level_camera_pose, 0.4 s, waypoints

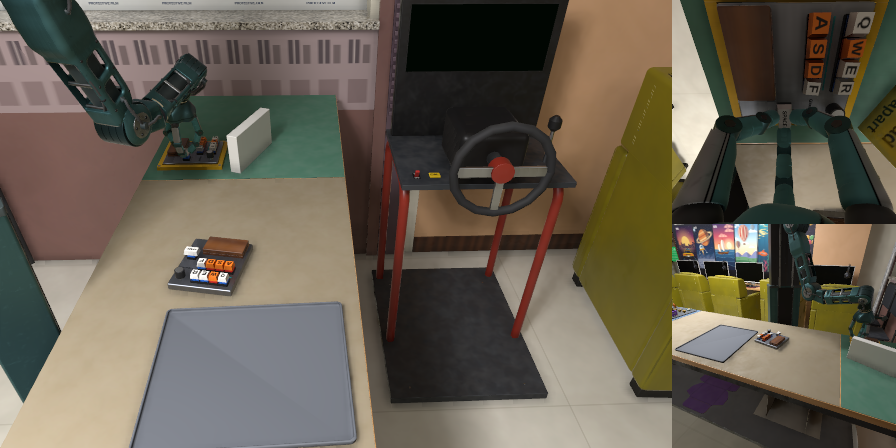R -413 646 1243, 1 100 0, 89 0 -46, 14, tips 0 -15 152, 14 8 152, -12 7 152. Base. Camera 1495, 0 58 81, 100 -1 0
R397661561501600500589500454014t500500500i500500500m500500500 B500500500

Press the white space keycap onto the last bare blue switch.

R397663561501600500589500454000t500504498i495495497m503498499
